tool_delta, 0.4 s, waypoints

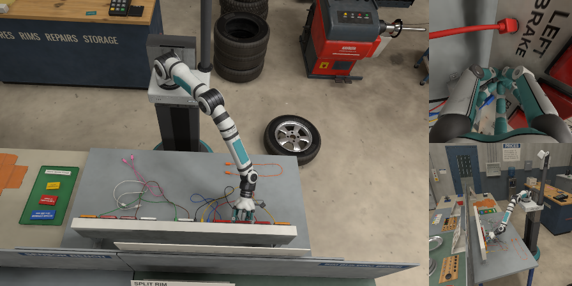R 181 1391 419, -14 54 -83, -66 -68 -33, 9, tips 0 -19 147, 8 -8 142, 6 5 142, -6 10 144, -18 3 146. Base. Camera 2393, 3 84 54, 100 -4 0

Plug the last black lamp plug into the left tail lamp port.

R498501481500500500522t500492499i514499503m510516503r492509502l492491500
